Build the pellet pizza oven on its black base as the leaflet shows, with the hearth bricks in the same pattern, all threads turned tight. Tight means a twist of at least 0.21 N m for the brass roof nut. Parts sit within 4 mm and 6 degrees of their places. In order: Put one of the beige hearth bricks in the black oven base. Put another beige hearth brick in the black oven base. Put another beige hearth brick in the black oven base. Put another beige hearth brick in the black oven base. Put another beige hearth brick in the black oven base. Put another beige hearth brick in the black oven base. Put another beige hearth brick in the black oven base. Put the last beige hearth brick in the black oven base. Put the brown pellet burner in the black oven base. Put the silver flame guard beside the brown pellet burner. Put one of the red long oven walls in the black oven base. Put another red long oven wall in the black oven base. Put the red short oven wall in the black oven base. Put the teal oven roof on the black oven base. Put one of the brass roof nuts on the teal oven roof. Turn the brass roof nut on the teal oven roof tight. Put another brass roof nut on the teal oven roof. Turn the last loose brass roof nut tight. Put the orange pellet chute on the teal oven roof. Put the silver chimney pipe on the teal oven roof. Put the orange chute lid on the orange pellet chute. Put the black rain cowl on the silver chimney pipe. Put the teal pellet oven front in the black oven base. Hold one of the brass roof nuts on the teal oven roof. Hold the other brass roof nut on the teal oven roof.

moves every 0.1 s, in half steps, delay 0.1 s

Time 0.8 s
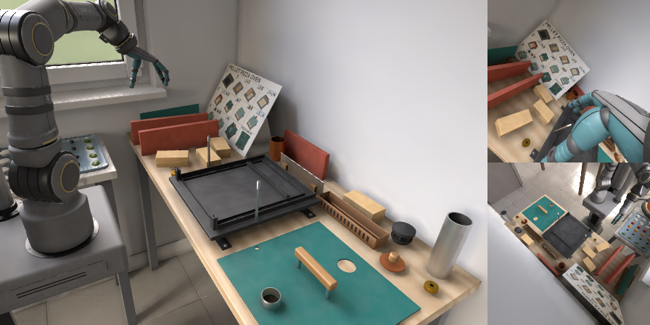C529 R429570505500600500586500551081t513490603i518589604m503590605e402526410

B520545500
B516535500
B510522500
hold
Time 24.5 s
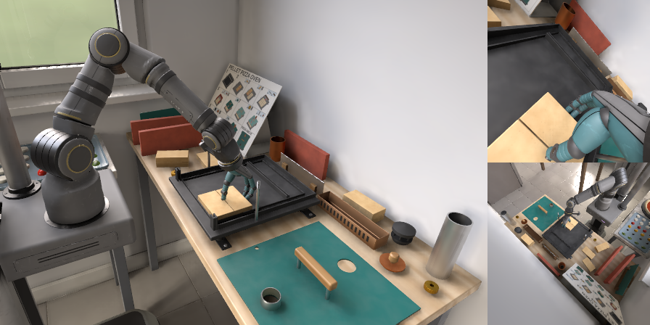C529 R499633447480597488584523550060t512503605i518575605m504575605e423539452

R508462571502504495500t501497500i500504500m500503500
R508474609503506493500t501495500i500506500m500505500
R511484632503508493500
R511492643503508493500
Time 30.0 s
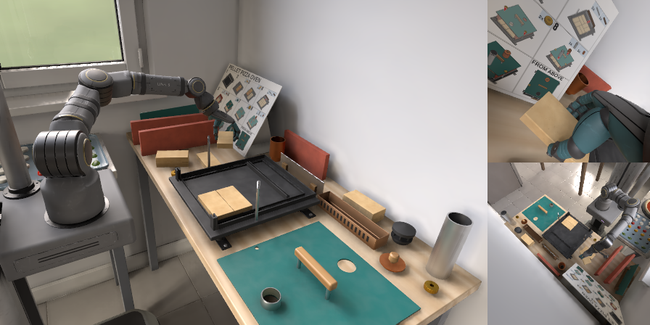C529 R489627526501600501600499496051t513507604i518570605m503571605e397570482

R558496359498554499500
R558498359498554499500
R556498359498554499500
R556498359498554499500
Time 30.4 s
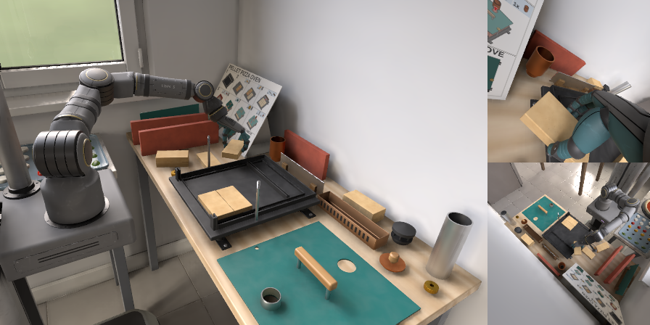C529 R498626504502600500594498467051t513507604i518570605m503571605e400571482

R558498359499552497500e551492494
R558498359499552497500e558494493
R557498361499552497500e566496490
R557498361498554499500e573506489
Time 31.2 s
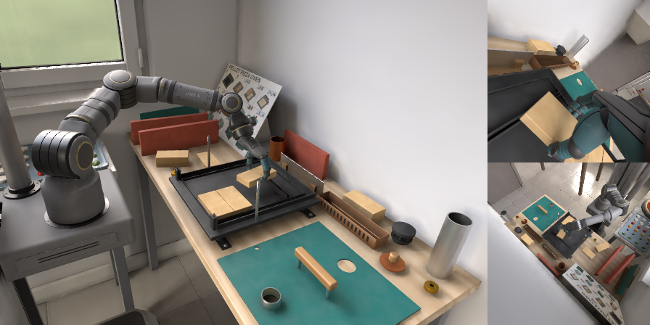C529 R516627461502600497561497421051t513507604i518570605m503571605e421571479

R522512440500524500500
hold
hold
hold
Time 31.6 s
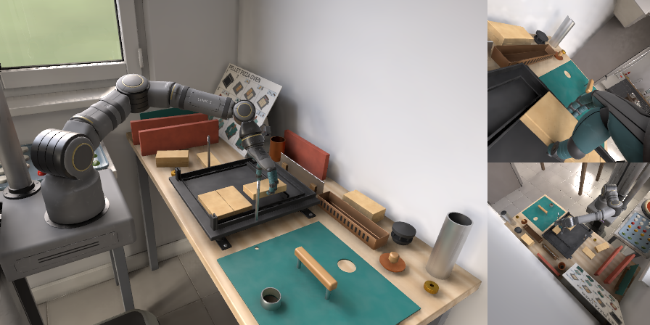C529 R520629452502600497550497414051t513507604i518570605m503571605e426572477

hold
R501508498
R500514496501500498500t502525497
R498516495
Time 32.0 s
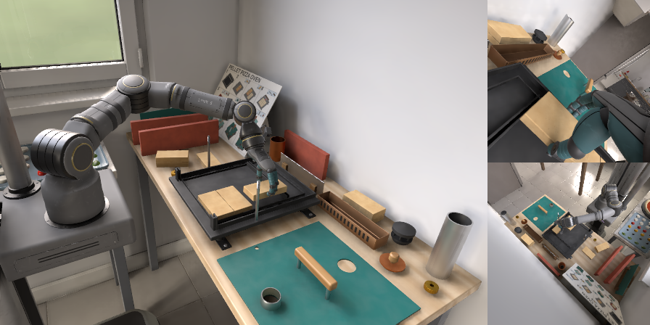C529 R520630452502600497550496414051t513507604i518570605m503571605e426573477

R495510496
R495510496
R496512498e501494498
R499518497502500501500e504492495
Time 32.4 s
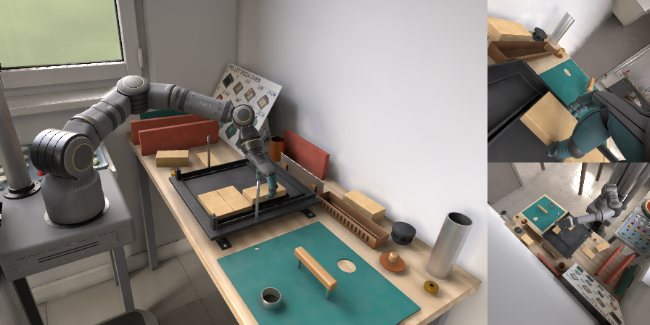C529 R520632451503600497550496414051t513507605i518570605m503570605e425573478

R499518497e504490495
R502514495e504494495
R502508495
R503504493
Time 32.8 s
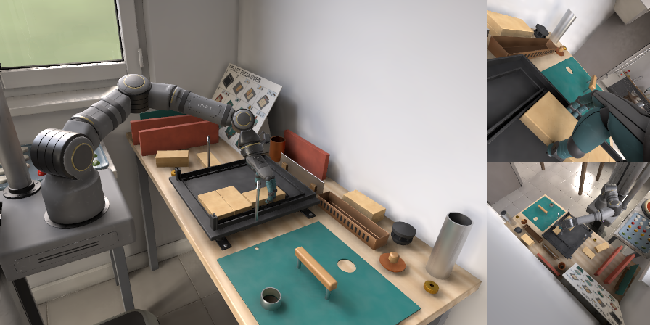C529 R520635451502600498550497414051t513507605i518570605m503570605e426572477

R502502496
hold
R501500498
hold
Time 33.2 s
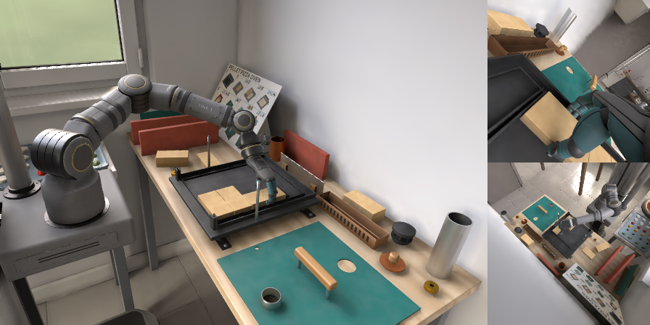C529 R520636451502600498550497414051t513507605i518570605m503570605e427572477

hold
hold
hold
hold
R498500499
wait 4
R501500498t502520498i500487499m500493500
Rt501508500i500495500m500497500
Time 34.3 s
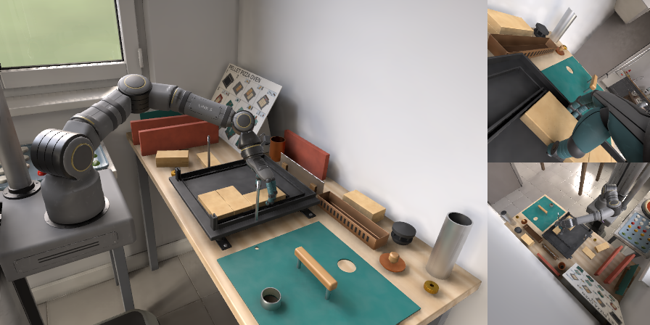C529 R520636450502600498550497414051t513507605i518570605m503571605e427572477

Rt500499500i500501500m500501500
Rt500499500i500501500
Rt500498500i500502500m500502500
Rt500498500i500502500m500502500
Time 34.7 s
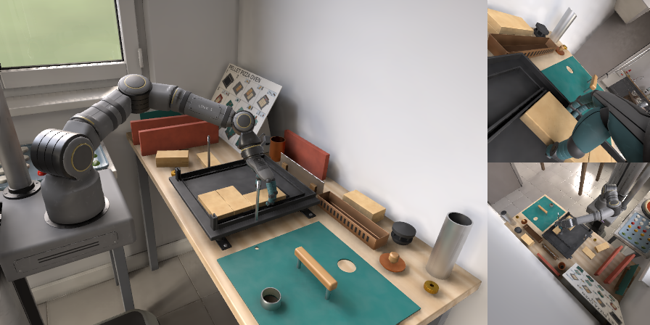C529 R520636450502600498550497414057t513504605i518573606m503573606e427572477

R500498500t500497500i500502500m500503500
R500480500t500499500i500503500
R500458500
R501434498
R501416498
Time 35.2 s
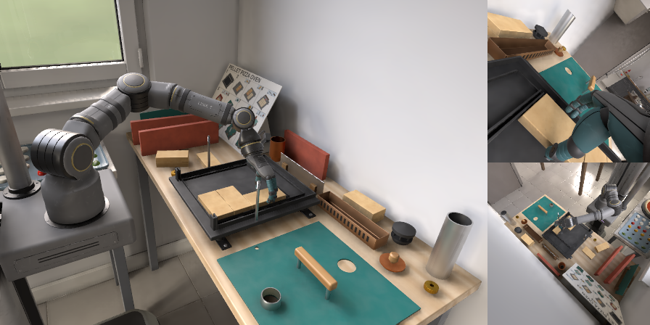C529 R520631450502600498550497414060t513503605i518576606m503575605e426570476

R501404498
R501402498
R501424498
hold
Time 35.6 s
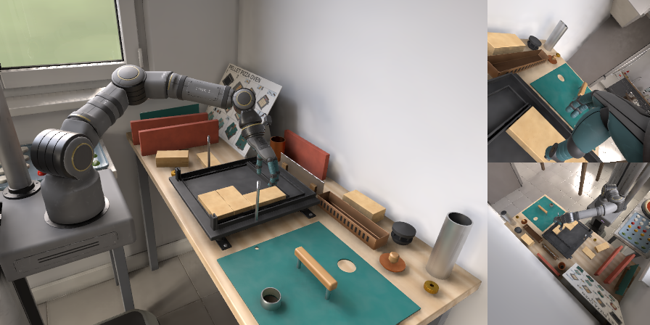C529 R520616450503600498550497414060t513503605i518576606m503575605e425564474

hold
hold
R500498500
hold
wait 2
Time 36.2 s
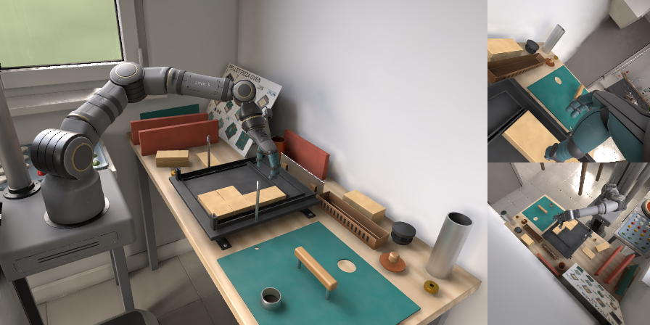C529 R520614450502600498550497414060t513503605i518576606m503575605e425564474

R500498500500498500500
R499496506500494500500
R496488518501486503500
R491480535501476507500
R484468552502464510500
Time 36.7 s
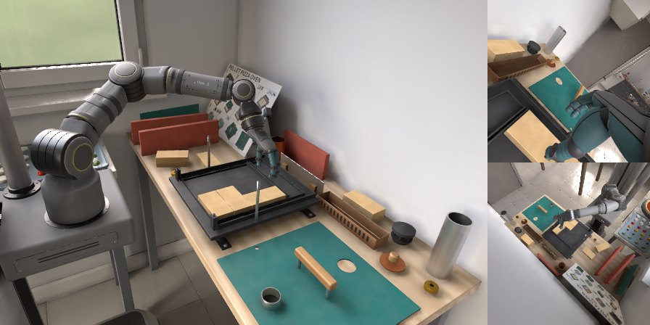C529 R519613452502600498554497416060t513503605i518576606m503575605e423562474

R475458570501450512500e460466496
R466446586502438514500e450460493
R456438599502424516500e441454489
R445430609500412515500e435444480
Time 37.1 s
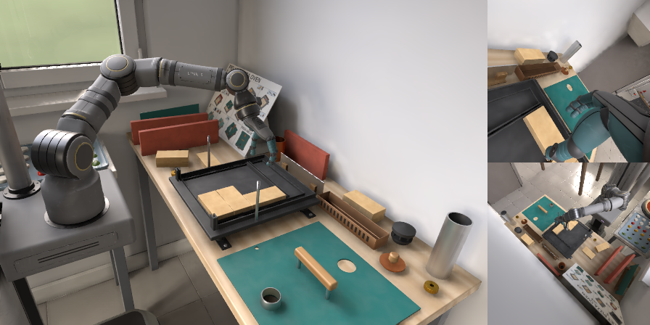C529 R516608461497600498571501430060t513503605i518576606m503575605e418558473

R434418609499402513500e429436468
R433390577501402507500e429424449
R447354505506420501500e437410424
R465336421515442496500e451402397
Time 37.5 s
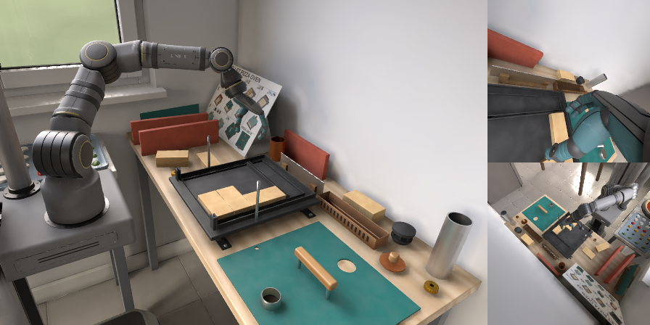C529 R506595478491599495596507472060t513503605i518576606m503575605e407549469

R479348351523460497500e468404376
R486388305528470501500
R487444282529474509500
R490504281531474514500e516444336
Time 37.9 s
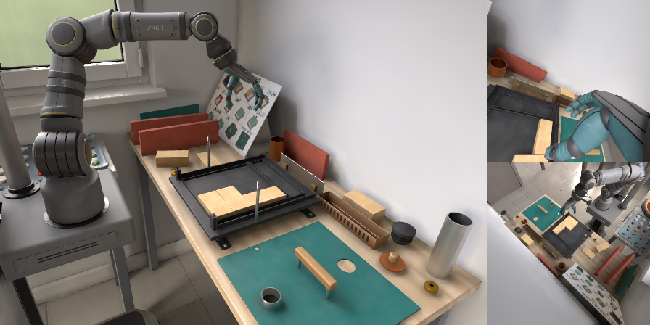C529 R501569457494600505600506503060t513503605i518576606m503575605e401531445

R506536323528472510500e530462338
R539538397522474501500e546480352
R574530467513478490500e563496379
R597530517507482485500e579510406
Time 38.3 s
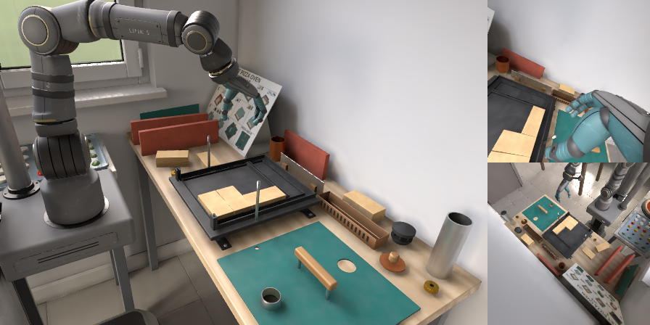C529 R502571433488598518598509517060t513503605i518576606m503575605e404526426

R608544543502484486500e594522432
R608562561499484488500e603530456
R604580577496484489500e607538480
R595594591493484490500e607544501
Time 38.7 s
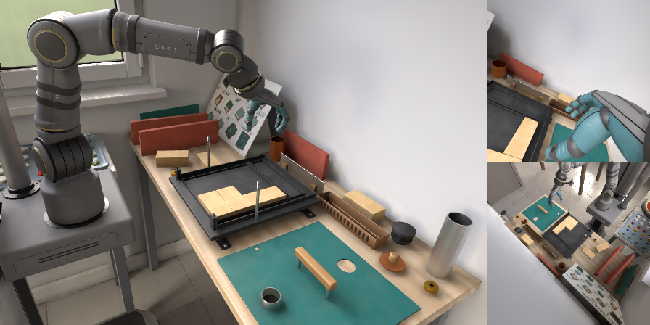C529 R519579438493598519596502528060t513503605i518576606m503575605e423530412

R583604598489484491500e601548519
R570608603486482492500e592550534
R557606604486482492500e581550545
R542602602486482492500
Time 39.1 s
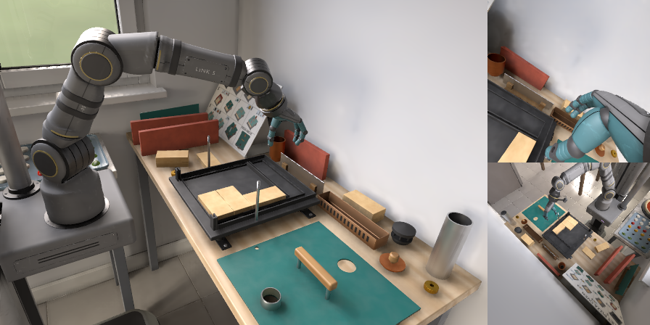C529 R532596453495599512593500537060t513503605i518576606m503575605e438538416

R529592596486484492500
R521580586486484492500
R514568572488486492500
R507554558490488493500
